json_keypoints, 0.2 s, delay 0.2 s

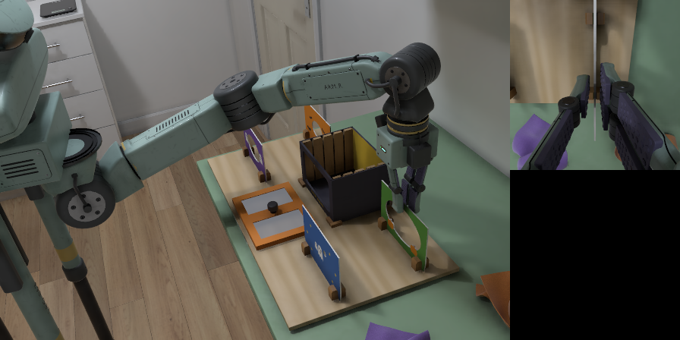R 798 -209 119, 0 0 -100, 99 13 0, 11. Camera 479 -908 724, 8 82 -56, 98 -18 -12
{"arm": {"points": [797.7, -209.1, 239.2, 782.3, -211.0, 119.2, 813.0, -206.8, 119.2]}}

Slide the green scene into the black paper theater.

{"arm": {"points": [797.8, -208.7, 230.5, 782.3, -210.6, 110.5, 813.0, -206.5, 110.4]}}
